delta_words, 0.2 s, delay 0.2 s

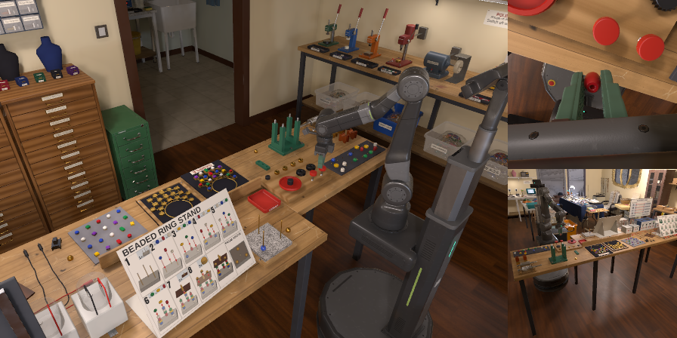R 310 930 1412, 1 100 1, 42 -1 91, 17. Base. Camera 1065, 1 56 83, 100 -1 0

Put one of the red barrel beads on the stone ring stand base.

R left 79 up 19 near 91 tipnear 1 close 4 B500500500
